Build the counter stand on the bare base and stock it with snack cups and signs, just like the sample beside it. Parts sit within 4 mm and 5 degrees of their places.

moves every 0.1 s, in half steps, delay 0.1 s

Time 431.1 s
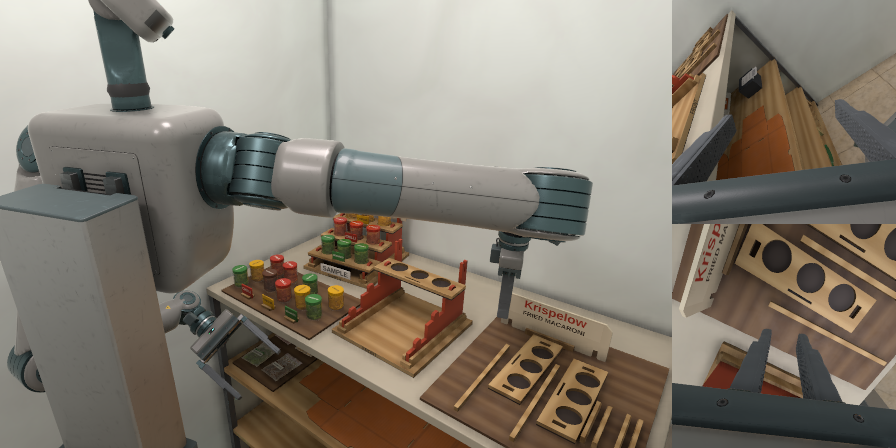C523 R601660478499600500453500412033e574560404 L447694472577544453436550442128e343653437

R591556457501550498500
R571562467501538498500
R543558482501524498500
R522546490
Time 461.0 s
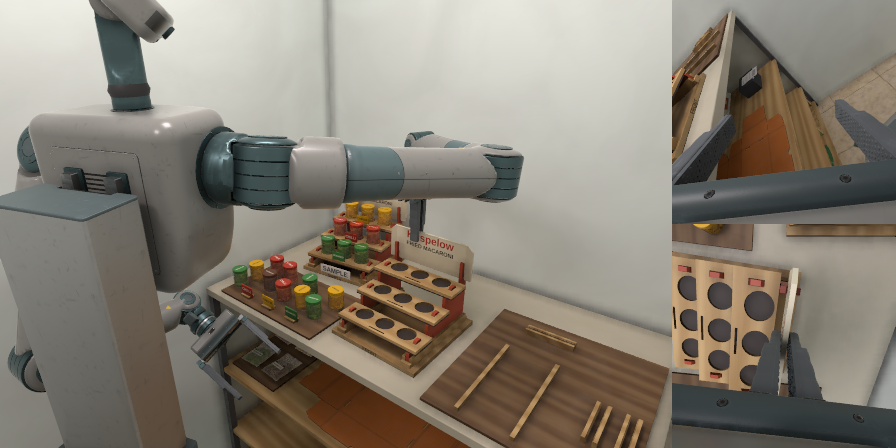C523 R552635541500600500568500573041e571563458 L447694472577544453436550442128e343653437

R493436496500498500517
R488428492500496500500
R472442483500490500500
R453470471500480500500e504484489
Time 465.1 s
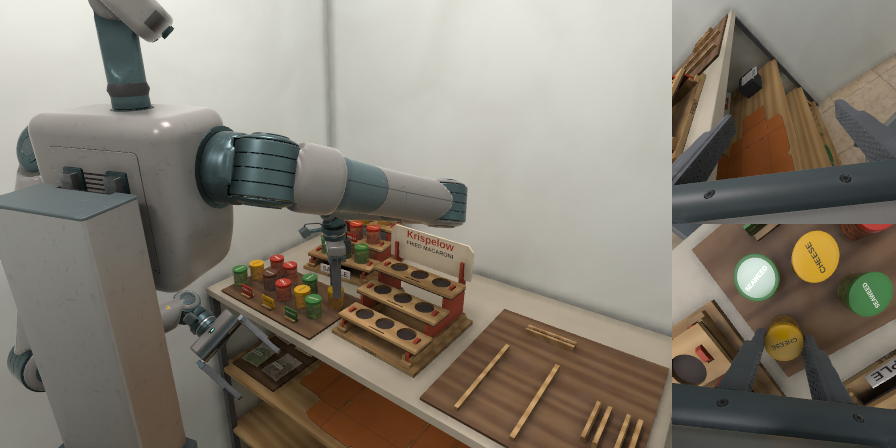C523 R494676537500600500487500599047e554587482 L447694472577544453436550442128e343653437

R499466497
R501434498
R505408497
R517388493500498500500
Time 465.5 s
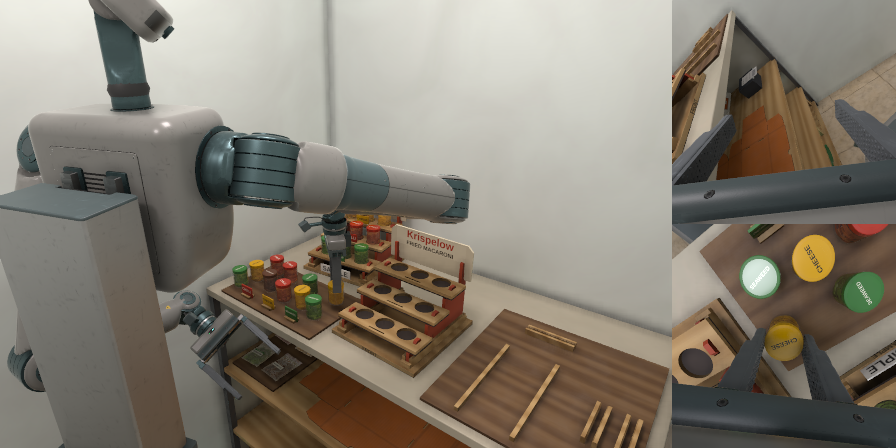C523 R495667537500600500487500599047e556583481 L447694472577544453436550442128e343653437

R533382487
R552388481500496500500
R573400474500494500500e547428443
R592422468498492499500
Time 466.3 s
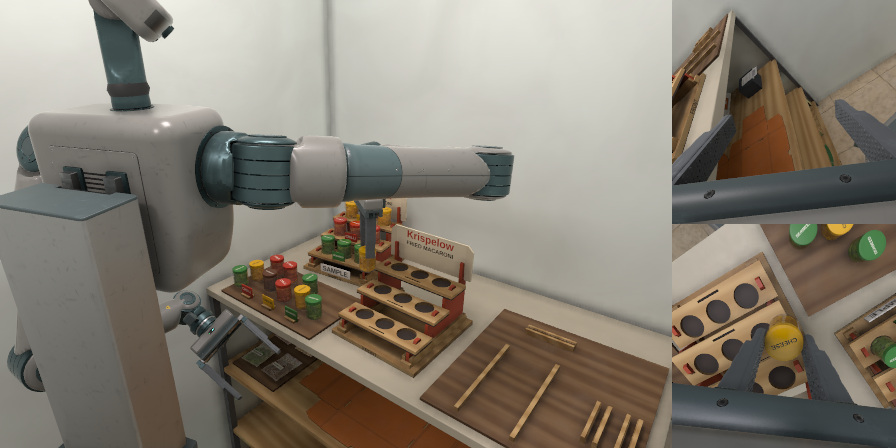C523 R522640528500600500480500598047e571564459 L447694472577544453436550442128e343653437

R621488460501492498500
R621490460501492498500
R619490459499492497500
R619494459499492497500
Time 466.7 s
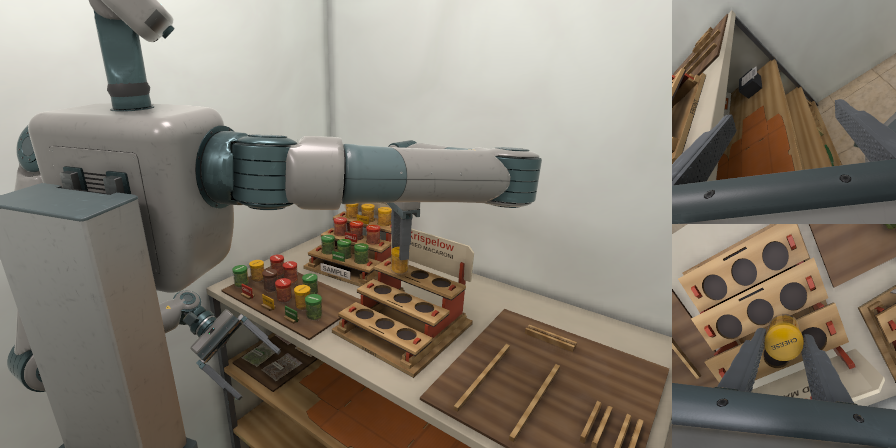C523 R544638521500600500475500597047e575562443 L447694472577544453436550442128e343653437

R612496461499492497500e509482436
R599500466
R578504472501496498500
R550512482
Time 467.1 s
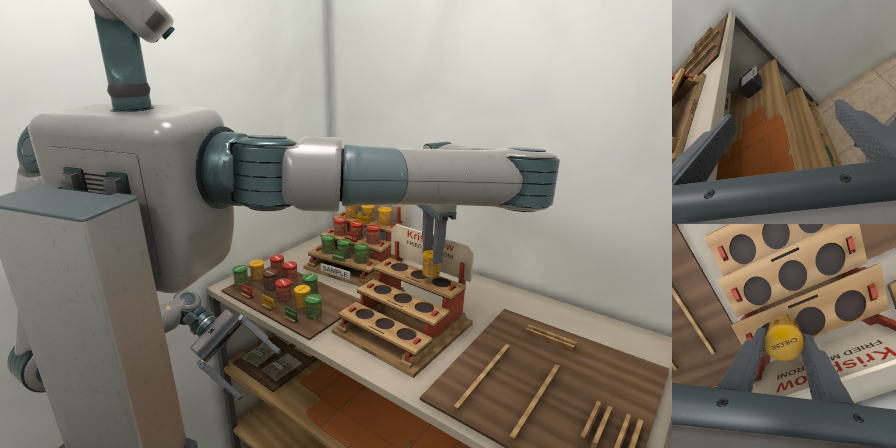C523 R562638515500600500471500596047e576559432 L447694472577544453436550442128e343653437

R524518491500498500500
hold
hold
R496500499
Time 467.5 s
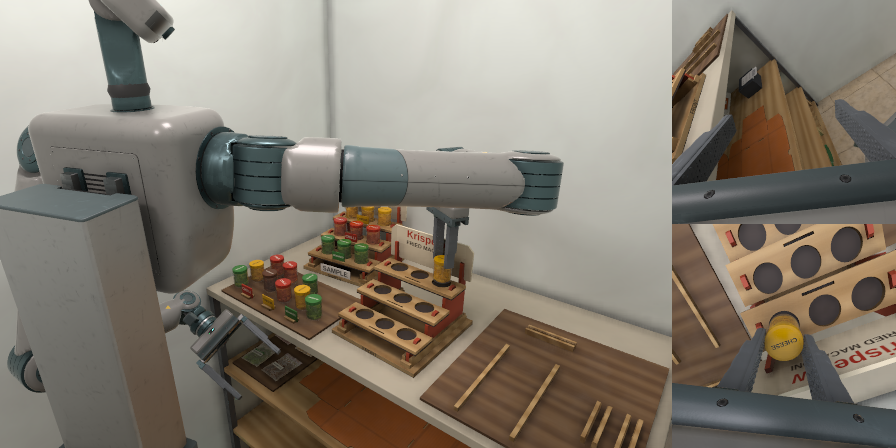C523 R566641514500600500471500596047e576560431 L447694472577544453436550442128e343653437

hold
hold
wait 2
R498500499
R496504499
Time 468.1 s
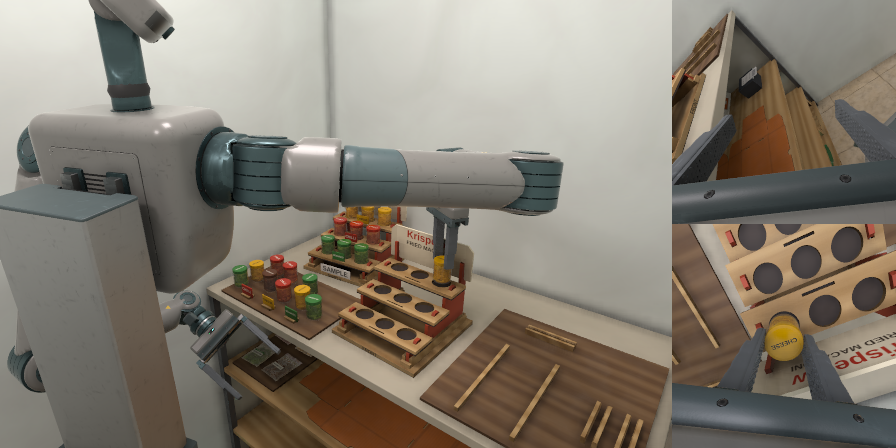C523 R566641514500600500471500596047e576560431 L447694472577544453436550442128e343653437

R496508499
R496508499
R498508499
R498508499
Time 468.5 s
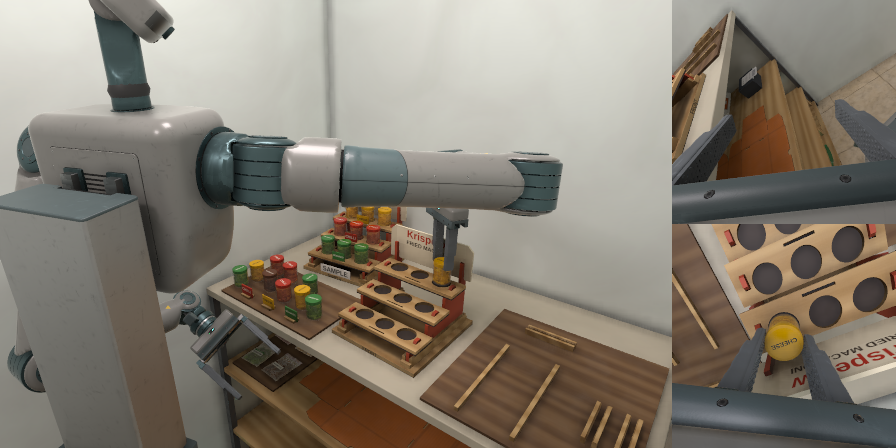C523 R565643514500600500471500596047e576561431 L447694472577544453436550442128e343653437

R496510499
R496508499
R497506497
hold
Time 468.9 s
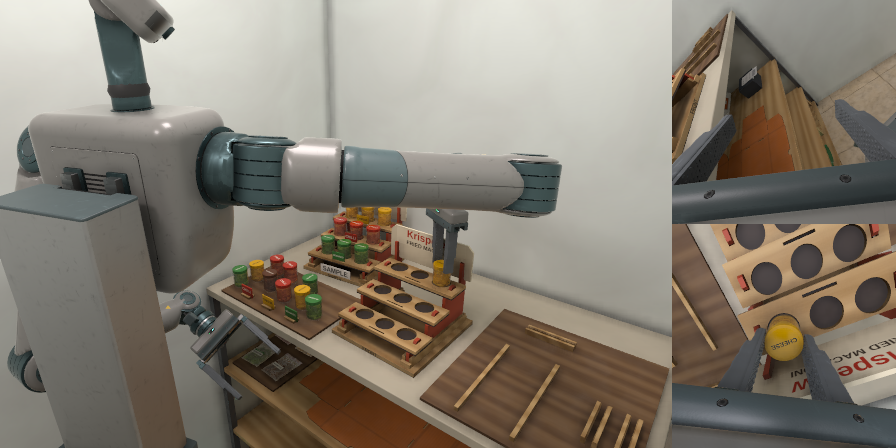C523 R565645514500600500471500596047e576561432 L447694472577544453436550442128e343653437

hold
R498498499500500500511
R498496499
R498492499
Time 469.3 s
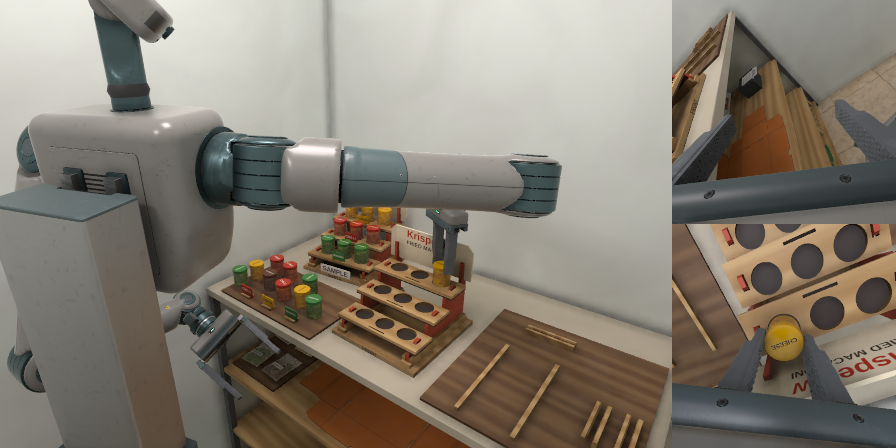C523 R565645514500600500471500596058e576561431 L447694472577544453436550442128e343653437

R496486499
R496472499
R494462498
R480456502500506500500
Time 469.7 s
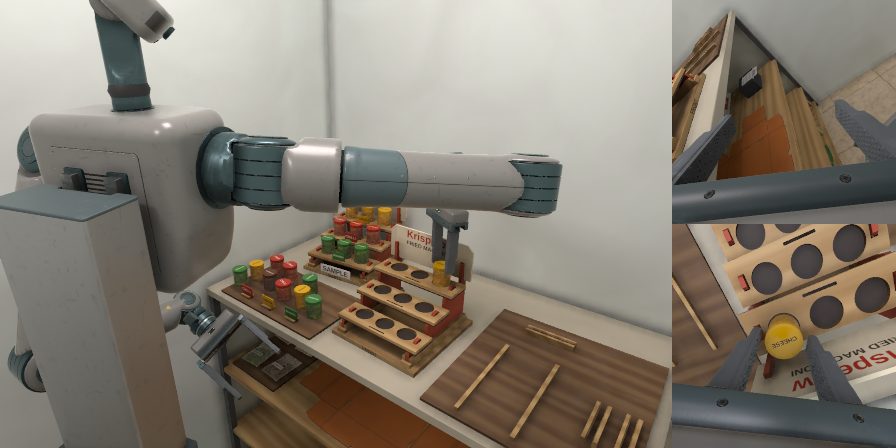C523 R565643514500600500471500596058e576560431 L447694472577544453436550442128e343653437

R462462507500516500500
R435478515500528500500
R412496521500538500500
R398512525500544500500
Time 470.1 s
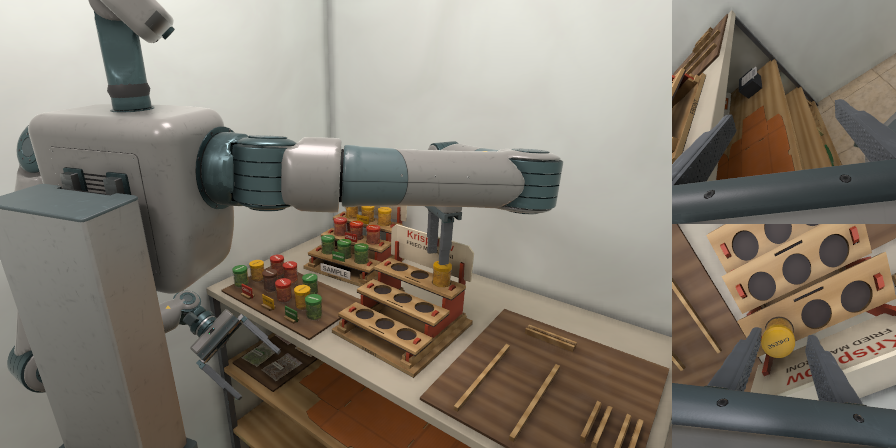C523 R558637516500600500481500598058e576560434 L447694472577544453436550442128e343653437

R394522526500548500500e492514558
R392526525500548500500
R390528525500548500500
R390530525500548500500
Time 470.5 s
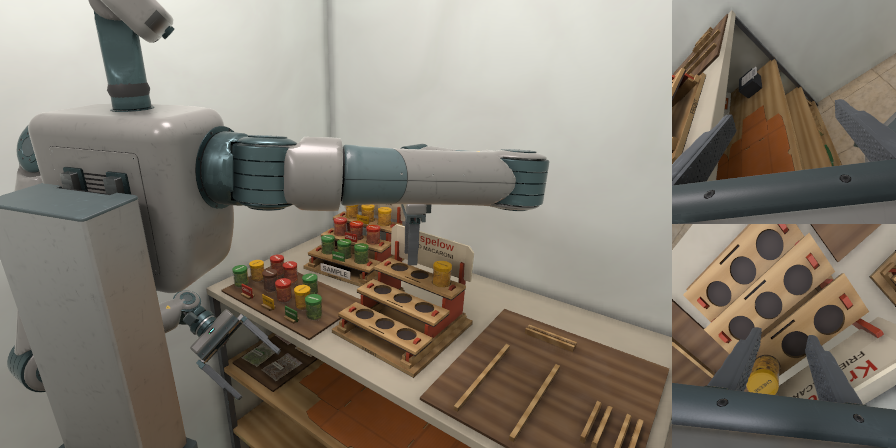C523 R541641520501600500509500600058e574563445 L447694472577544453436550442128e343653437

R392530525502548501500
R392530525502548501500
R392530525502548501500
R392530525499548502500
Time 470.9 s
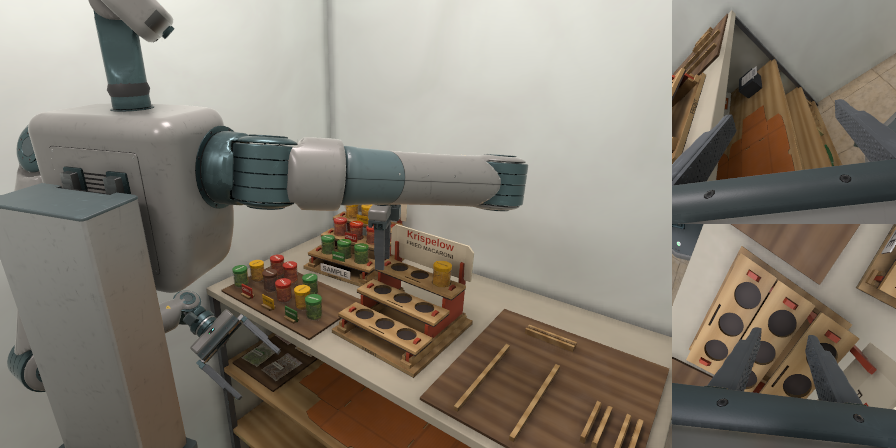C523 R522647525501600500537500593058e570569459 L447694472577544453436550442128e343653437

R392530525499548502500e463536581
R392530525500548500500e458534583
R390530525502548501500
R392530525502548501500
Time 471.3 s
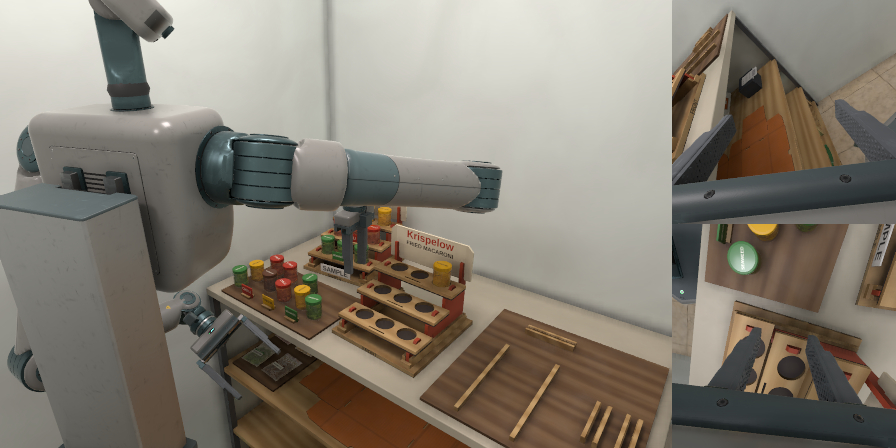C523 R504653530500600500562500578058e563576473 L447694472577544453436550442128e343653437

R392530525500548500500
R392532525500548500500
R394532526500546500500
R399534523502544501500
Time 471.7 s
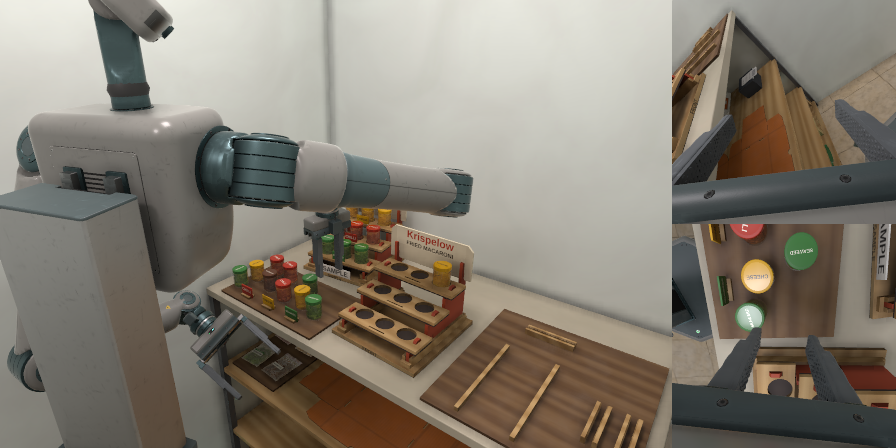C523 R485658534500600500582500557058e552585487 L447694472577544453436550442128e343653437

R412532521502538501500
R433530515502530501500
R455526509500520500500
R476518503
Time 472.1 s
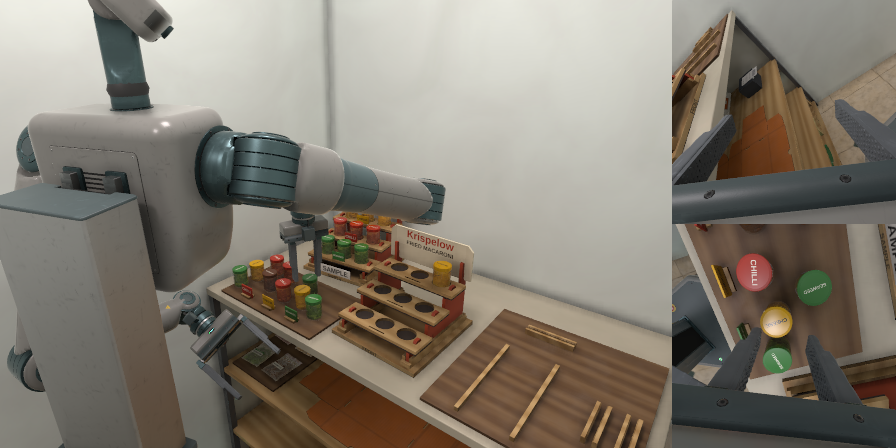C523 R471664538500600500592500538058e542592494 L447694472577544453436550442128e343653437

hold
R498500499502500501500
hold
hold
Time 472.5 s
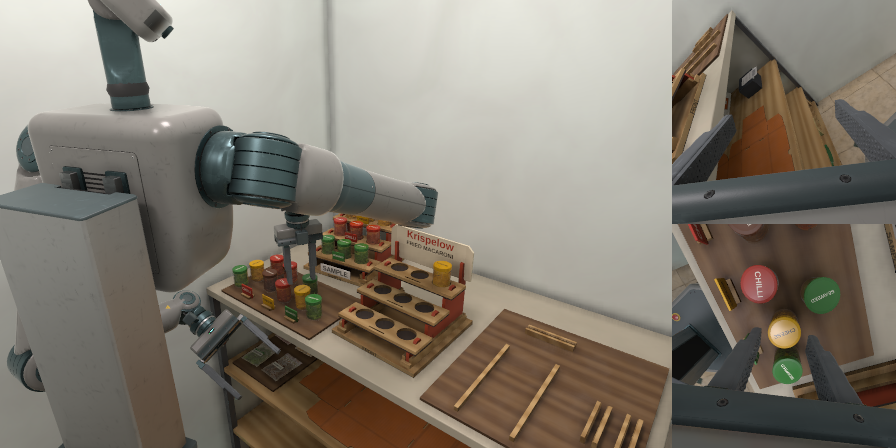C523 R469666539500600500593500536058e541593495 L447694472577544453436550442128e343653437

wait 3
R499500497
hold
hold
R499510497
R499522497
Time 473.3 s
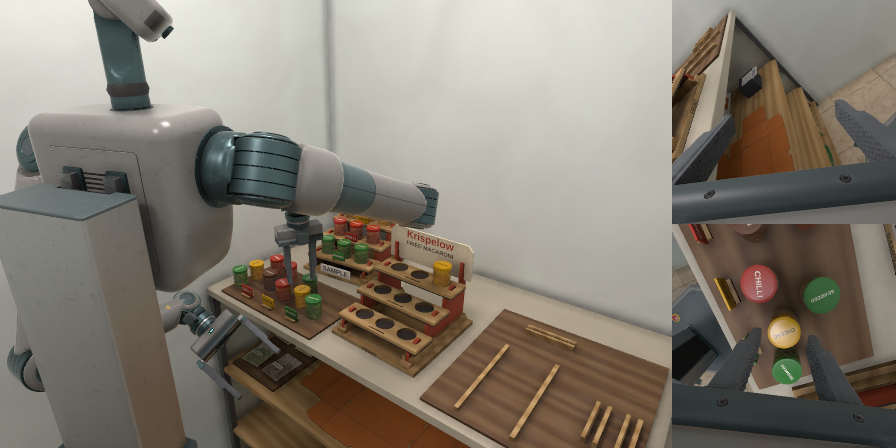C523 R469666538500600500593500536058e541593494 L447694472577544453436550442128e343653437

R499538497
R501544498
R501542498
R499532497
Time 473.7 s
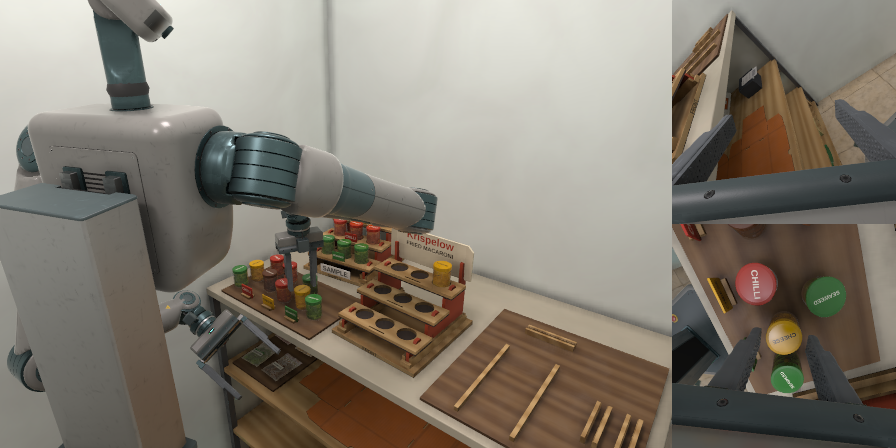C523 R470673538500600500593500536058e541597493 L447694472577544453436550442128e343653437

R499518497
R498506499
hold
hold
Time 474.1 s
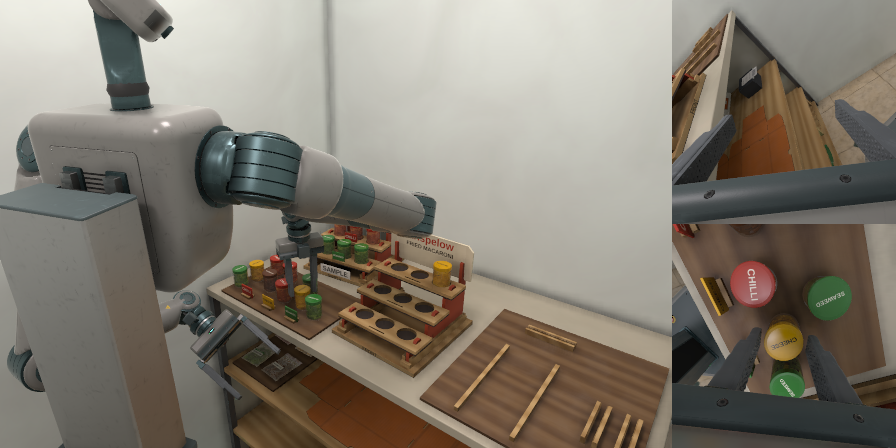C523 R470676538500600500593500536058e540598493 L447694472577544453436550442128e343653437

R499498497500500500485
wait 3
R498496499
R498482499500500500495
R498462499e505476510
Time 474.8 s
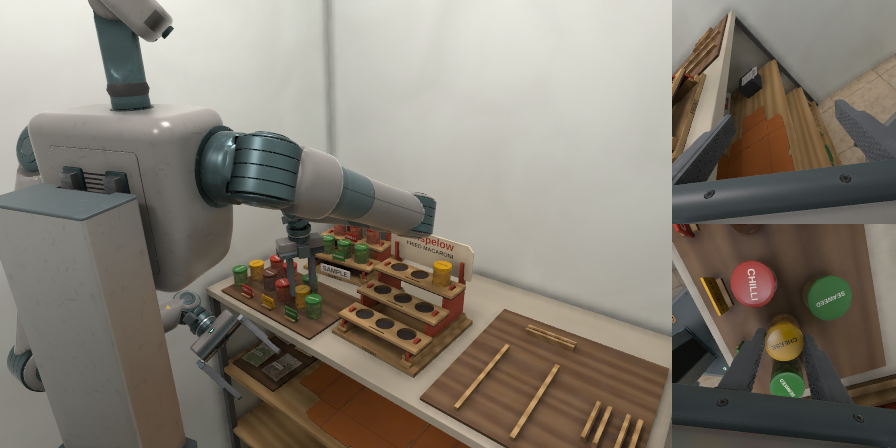C523 R470676538500600500593500536047e540598493 L447694472577544453436550442128e343653437

R503430497500498500500e515458511
R511402491500492500500
R531382480500482500500
R554380467498470499500
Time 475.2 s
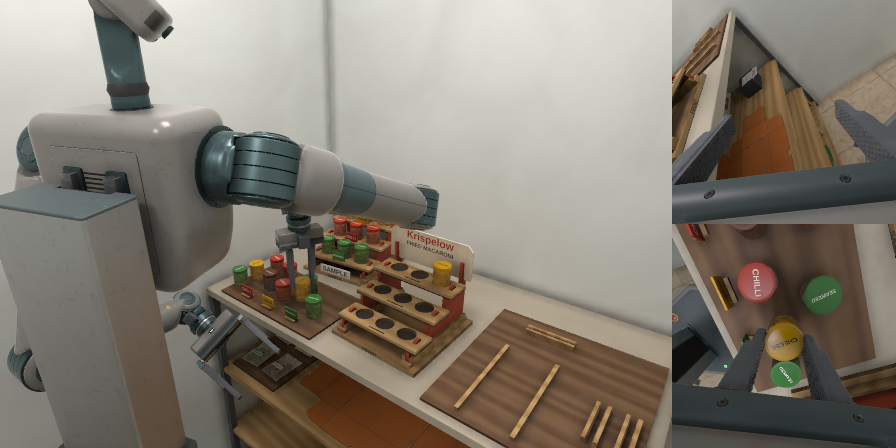C523 R471664538500600500592500538047e544589494 L447694472577544453436550442128e343653437

R583396455498456499500
R606422447498444499500
R623448446498434499500
R635466450498428499500
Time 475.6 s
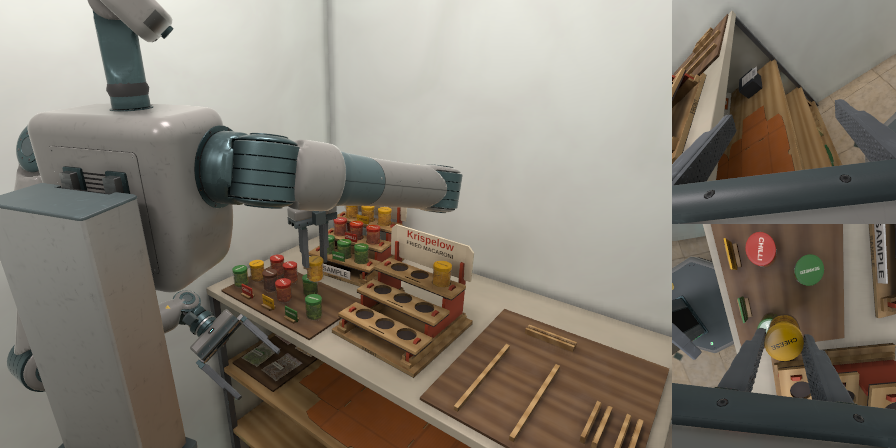C523 R486647531500600500579500562047e558577481 L447694472577544453436550442128e343653437

R639476457500424500500e573448380
R642478466500424500500e564446380
R644478475501424498500
R645478484501424498500
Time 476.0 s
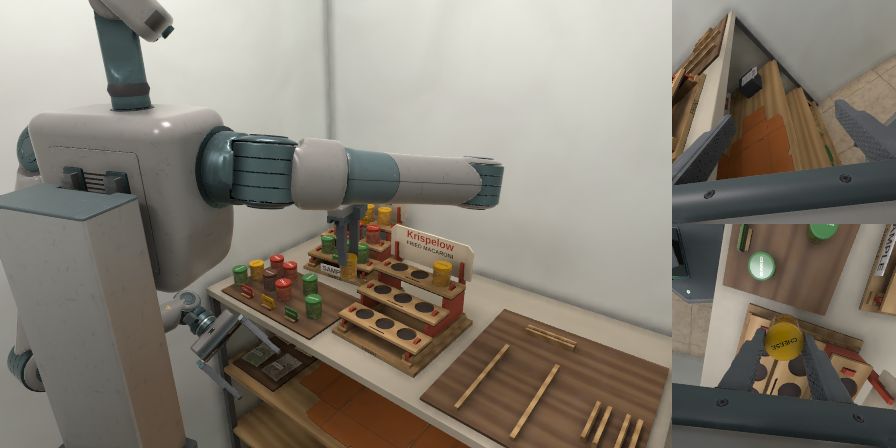C523 R510643523499600500544500590047e570568460 L447694472577544453436550442128e343653437

R644480494501424498500
R642480502501426498500
R629484509501432498500
R614488512501440498500
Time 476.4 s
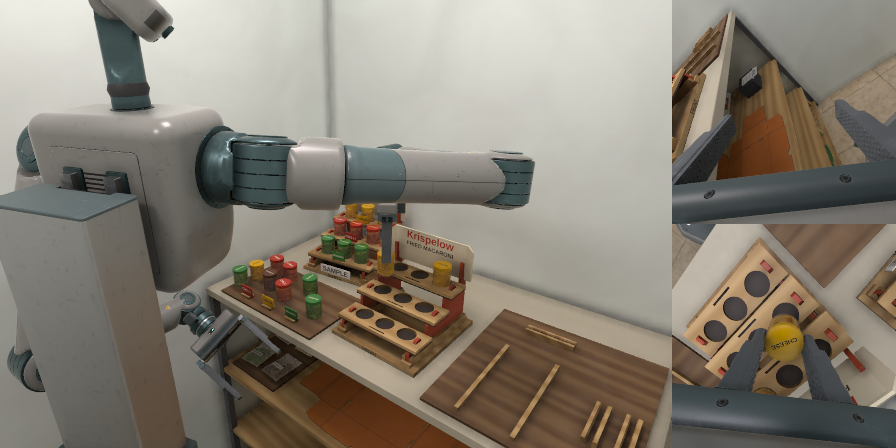C523 R535640522499600500501500600047e574563446 L447694472577544453436550442128e343653437

R591494516501452498500
R569502513501464498500
R543510509501478498500
R522516505501488498500
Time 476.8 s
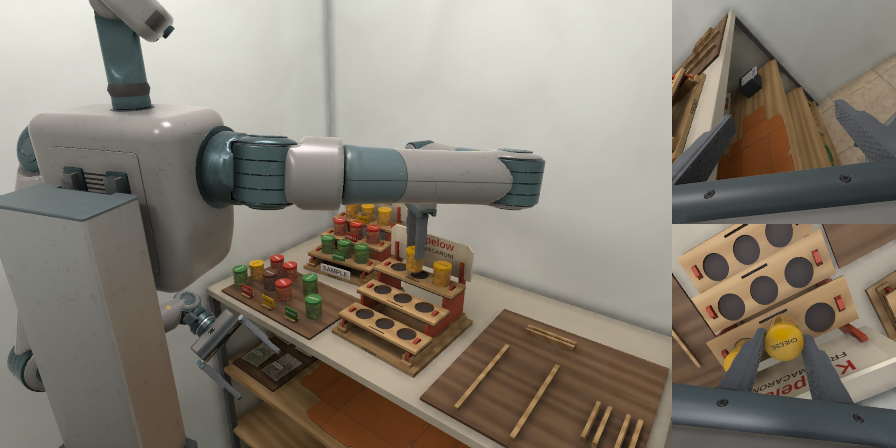C523 R551639525499600500474500596047e575562444 L447694472577544453436550442128e343653437

R506514500
hold
hold
hold
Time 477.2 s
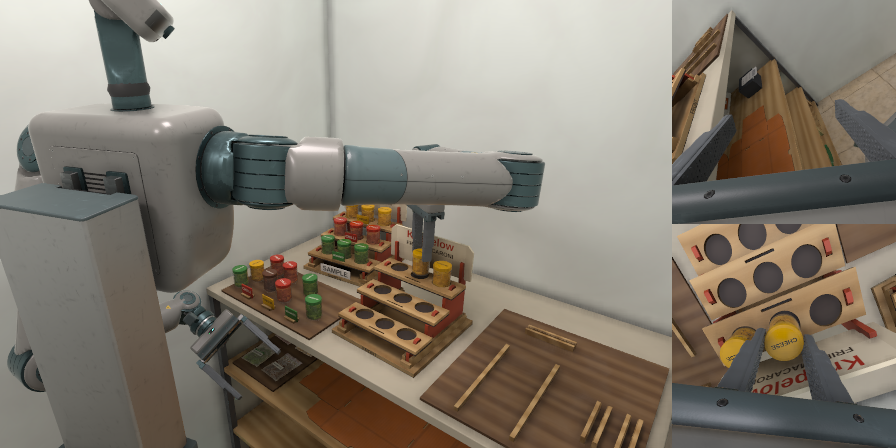C523 R553642525500600500470500596047e575563444 L447694472577544453436550442128e343653437

hold
hold
R496496499
R494496500
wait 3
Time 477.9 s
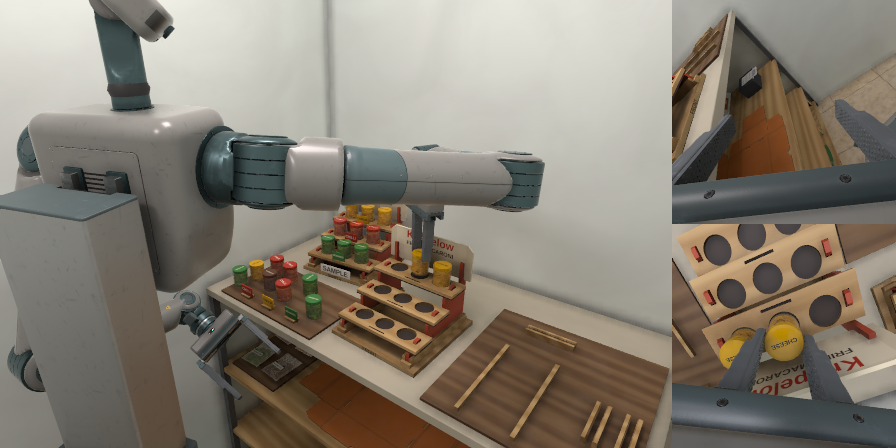C523 R553642525500600500471500596047e575563444 L447694472577544453436550442128e343653437

hold
R498500499
R498504499
R498506499
R497508497
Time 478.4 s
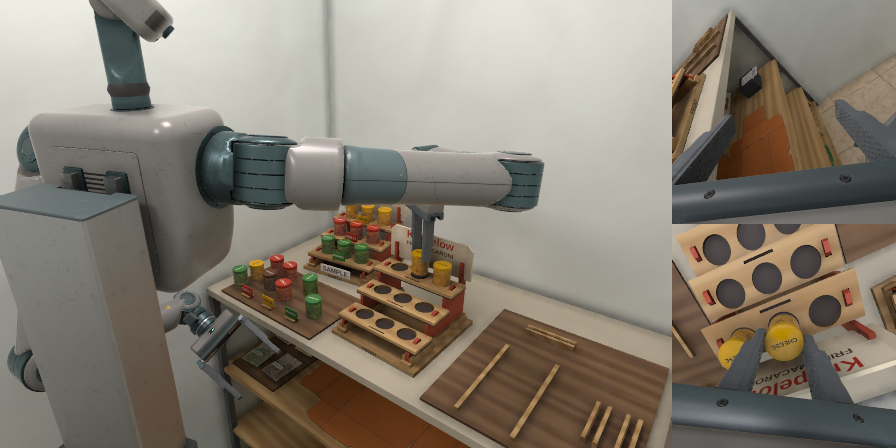C523 R553642525500600500471500596047e575564444 L447694472577544453436550442128e343653437

R497508497
R497510497
R498508499
R498508499
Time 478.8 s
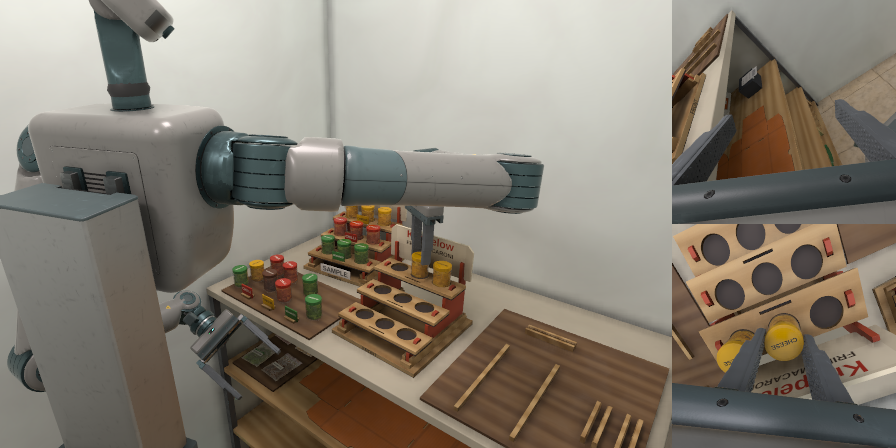C523 R553645525500600500471500596047e575564444 L447694472577544453436550442128e343653437

R498506499
hold
hold
R496498499500500500511
R496496499
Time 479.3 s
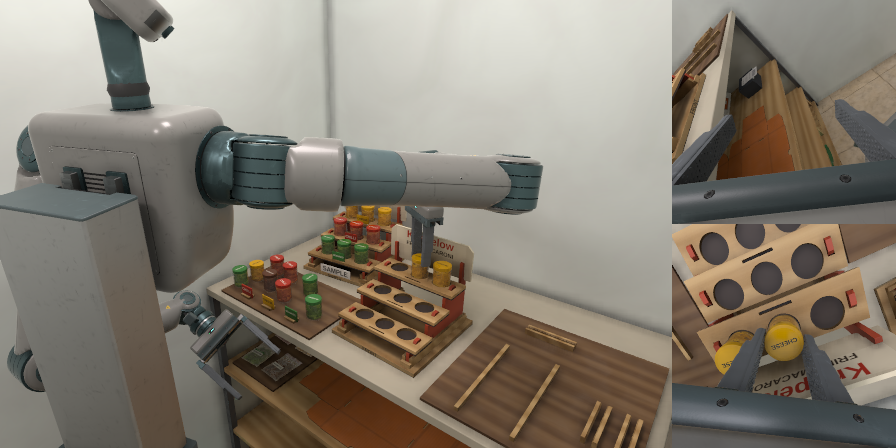C523 R553645525500600500470500596047e574565444 L447694472577544453436550442128e343653437

R496492499
R498486499
R498472499
R496454499e503478499
